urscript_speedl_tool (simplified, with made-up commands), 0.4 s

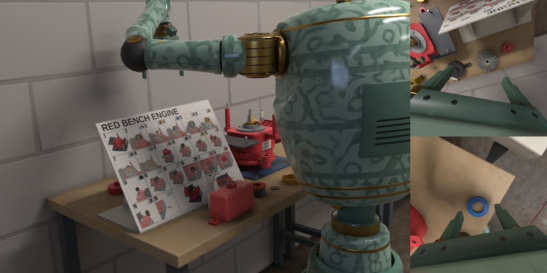R 660 463 1800, 1 100 0, 99 -1 -12, 71. L -141 151 1483, 0 100 0, -96 0 -28, 110. Base. Camera 1263, -1 24 97, 100 5 0

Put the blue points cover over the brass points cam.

right: speedl(in_tool([0.000, -0.004, 0.047, 0.02, 0.01, 0.00]), a=5)
right: rq_move(91)
left: speedl(in_tool([0.000, 0.000, 0.000, 0.00, 0.00, 0.00]), a=5)
left: rq_move(0)
set_base([0.000, 0.000, 0.000])
